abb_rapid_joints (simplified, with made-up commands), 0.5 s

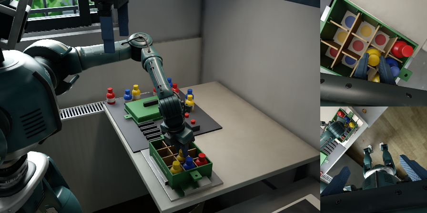R joints 158 6 -118 67 -23 106 -127, 351 -25 1410, 0 0 -100, 0 -100 0, 110. L joints 97 34 -113 101 77 -77 -61, 491 184 951, 19 21 -96, 76 -66 0, 23. Torso joints 456. Base. Camera 529 -637 1597, -12 86 -49, 99 13 -1
T_ROB_R: MoveAbsJ [158.3,6.2,-118.3,66.9,-22.9,106.4,-127.3], v10, fine, tool0;
T_ROB_R: g_MoveTo 110.0;
T_ROB_L: MoveAbsJ [96.5,34.1,-113.2,100.8,76.6,-77.1,-61.3], v10, fine, tool0;
T_ROB_L: g_MoveTo 22.6;
Set_torso [455.7];
Set_base [0.0,0.0,0.0];

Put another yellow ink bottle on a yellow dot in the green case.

T_ROB_L: MoveAbsJ [96.6,34.4,-112.9,100.7,77.2,-77.1,-61.8], v10, fine, tool0;
T_ROB_L: g_MoveTo 36.3;
Set_base [-0.2,-0.1,0.0];
